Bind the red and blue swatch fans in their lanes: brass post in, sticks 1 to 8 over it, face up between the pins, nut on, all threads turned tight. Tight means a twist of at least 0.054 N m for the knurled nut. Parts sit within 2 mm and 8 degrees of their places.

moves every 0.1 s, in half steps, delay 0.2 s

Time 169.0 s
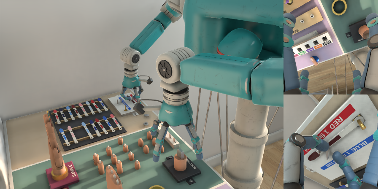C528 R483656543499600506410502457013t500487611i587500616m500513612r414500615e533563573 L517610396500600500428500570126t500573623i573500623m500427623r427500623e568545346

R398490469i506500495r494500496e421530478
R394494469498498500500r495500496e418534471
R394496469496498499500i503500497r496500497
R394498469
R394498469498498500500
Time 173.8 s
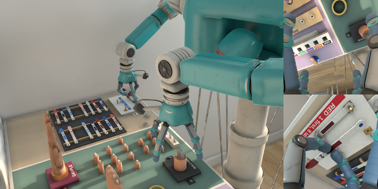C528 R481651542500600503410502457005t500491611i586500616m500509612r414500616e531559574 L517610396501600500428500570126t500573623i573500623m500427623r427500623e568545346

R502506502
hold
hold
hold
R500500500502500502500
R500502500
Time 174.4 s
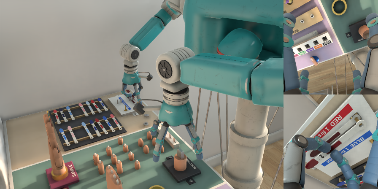C528 R484653543500600503410502456005t500491611i586500616m500509612r414500616e534560574 L517610396500600500428500570126t500573623i573500623m500427623r427500623e568545346

R500504498
R500508500
R500510500
R500508500
R500506500
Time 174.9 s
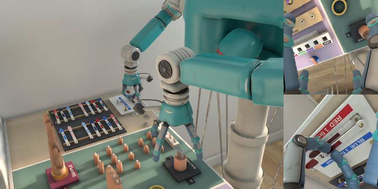C528 R484655543499600504410501456005t500491611i586500616m500509612r414500616e534561574 L517610396500600500428500570126t500573623i573500623m500427623r427500623e568545346

R500506500
hold
hold
hold
R502498502502500500500
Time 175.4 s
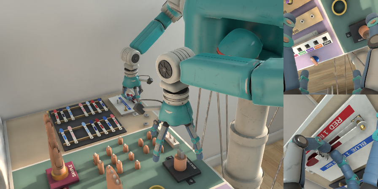C528 R484657543499600504410501456005t500491611i586500616m500509612r414500616e534563573 L517610396500600500428500570126t500573623i573500623m500427623r427500623e568545346

R502498502504500501500
R502498500505500503500
hold
R502498500504500501500
R500498500504500501500
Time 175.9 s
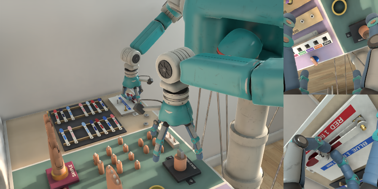C528 R484657543498600507410501456005t500491611i586500616m500509612r414500616e534563573 L517610396500600500428500570126t500573623i573500623m500427623r427500623e568545346

R500498500
hold
hold
R502504500
R502510500502500500500
R500510500504500503500
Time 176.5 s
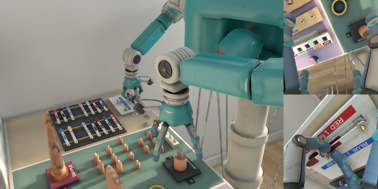C528 R484657543498600509410502456005t500491611i586500616m500509612r414500616e534564573 L517610396500600500428500570126t500573623i573500623m500427623r427500623e568545346

R500506500
R500502502
R500500502
hold
hold
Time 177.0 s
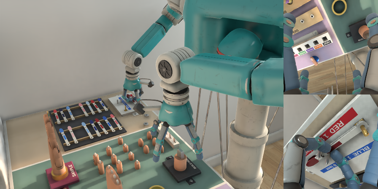C528 R484659543496599510410501456005t500491611i587500615m500509612r414500616e534566572 L517610396500600500428500570126t500573623i573500623m500427623r427500623e568545346

Rt500502499i499500500m500498499
Rt500499500i500500501m500499500
Rt500498500m500502500
Rt500497500m500503500
Rt500496500m500505500
hold
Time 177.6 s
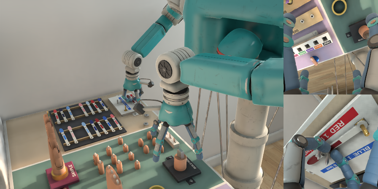C528 R484659543496599510410501456006t500490611i588500615m500509612r414500616e534566572 L517610396500600500428500570126t500573623i573500623m500427623r427500623e568545346

Ri499500500
hold
R500488500
R498468498i499500501
R489460482498500500500i501500500r499500499
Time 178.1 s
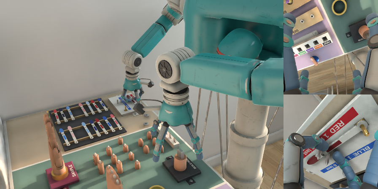C528 R484659543496599510410501456014t500486611i588500615m500514612r414500616e534566572 L517610396500600500428500570126t500573623i573500623m500427623r427500623e568545346

R473466454496500497500i505500497r494500496
R457478430496498497500i506500495m500500499
R449488418496498497500i506500495r494500496
R446496414495498497500t500501500m500499499r495500496
R446498412i502500498r496500497
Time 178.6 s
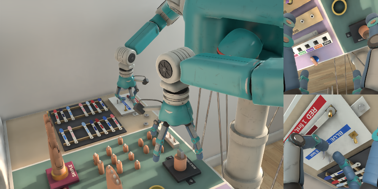C528 R477652532498600508410502456014t500486611i592500612m500514612r409500613e528566572 L517610396500600500428500570126t500573623i573500623m500427623r427500623e568545346

R446498414496498499500i503500497r497500497
R446496412494498499500i503500497
R448496414495498497500i503500497r499500499
R453496421496498497500
R458504434496500499500
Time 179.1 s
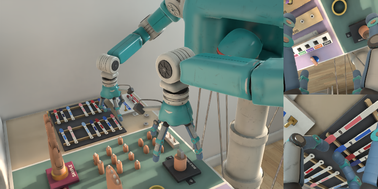C528 R462652508499600504411501454012t500487611i592500612m500513611r405500609e508579561 L517610396500600500428500570126t500573623i573500623m500427623r427500623e568545346

R469514449496500499500
R480522467
R491524486498498500500
R498520498
hold
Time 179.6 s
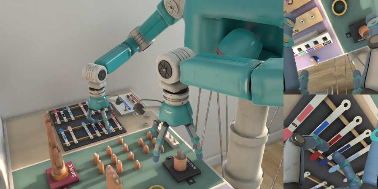C528 R453656493501600502411502454012t500487611i591500613m500513611r404500608e496587549 L517610396500600500428500570126t500573623i573500623m500427623r427500623e568545346

hold
hold
R502504500
R502510500
R502512500
R500508500
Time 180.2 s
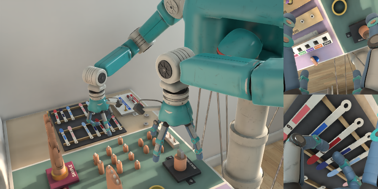C528 R453658493501600501412501453012t500487611i591500613m500513611r404500608e497588548 L517610396500600500428500570126t500573623i573500623m500427623r427500623e568545346

R500502500500502500500
hold
hold
Rt500505500i505500496m500495500
hold
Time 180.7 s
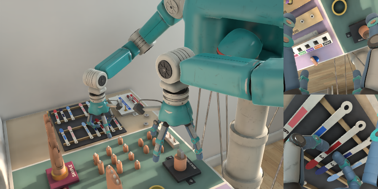C528 R453660493501600501411501454012t500487611i591500613m500513611r404500608e497589547 L517610396500600500428500570126t500573623i573500623m500427623r427500623e568545346

Rt500505500m500495500
Rt500505500m500495500
Rt500502498m500498498
Rt500502497i499500501m500496496r503500502
R502492500i497500503r504500503
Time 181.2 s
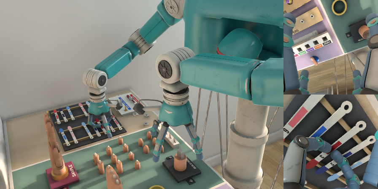C528 R453660493501600501411501454005t500492613i596500609m500510613r404500608e497589547 L517610396500600500428500570126t500573623i573500623m500427623r427500623e568545346

R502476500t500502498i496500503m500496497r504500503
R506460509i496500503
R514448523e513476529
R527456546i496500503r502500502
R546478575502502500500i495500503
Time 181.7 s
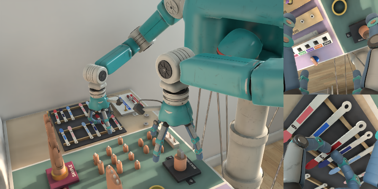C528 R454655494501600501411501454005t500491611i591500612m500510611r408500611e497587549 L517610396501600500428500570126t500573623i573500623m500427623r427500623e568545346

R557492591
R560498596r503500503
R560500596502502500500r504500503
R558500595
R557498591502502502500r501500501
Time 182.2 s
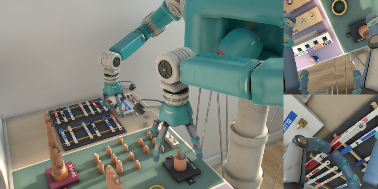C528 R468650516501600502411502455005t500491611i586500616m500510611r410500613e512576564 L517610396501600500428500570126t500573623i573500623m500427623r427500623e568545346

R553498584r501500501
R545500572502502500500
R537504560r499500499
R526508542502500500500
R514514521
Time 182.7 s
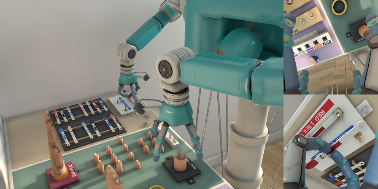C528 R482651538500600503410501456005t500491611i586500616m500510611r413500616e531563573 L517610396501600500428500570126t500573623i573500623m500427623r427500623e568545346

R506514509r501500500
hold
R500500500
hold
hold
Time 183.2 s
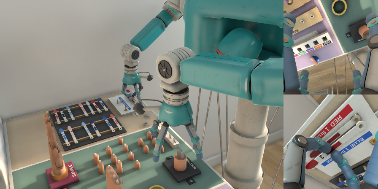C528 R484653543500600504410501456005t500491611i586500616m500510611r413500615e536561574 L517610396500600500428500570126t500573623i573500623m500427623r427500623e568545346

hold
R500500500
R500502500500502500500
R500506502
R500508502
R500508500
R500508498
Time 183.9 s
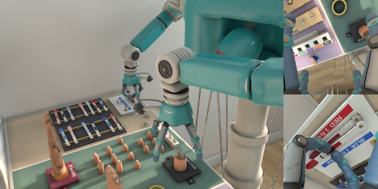C528 R484655543500600504410502457005t500491611i586500616m500510611r413500615e535562573 L517610396500600500428500570126t500573623i573500623m500427623r427500623e568545346

R500508500
R500506500
R502502500
hold
hold
